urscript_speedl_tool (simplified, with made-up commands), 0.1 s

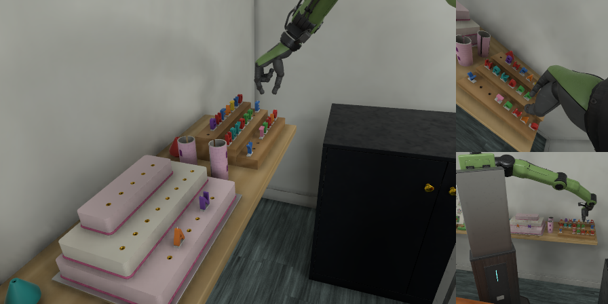R 107 318 963, 0 100 -4, -97 1 23, 11, tips 15 29 124, 15 65 126, 6 44 74, -10 40 66. Base. Camera 478, -2 48 88, 100 4 0

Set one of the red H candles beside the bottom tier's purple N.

speedl(in_tool([-0.005, 0.002, 0.048, 0.00, 0.00, 0.00]), a=5)
rq_move(227)
set_thumb([0.000, 0.000, 0.000])
set_index([0.000, 0.000, 0.000])
set_middle([0.000, 0.000, 0.000])
set_ring([0.000, 0.000, 0.000])
set_base([0.000, 0.000, 0.00])
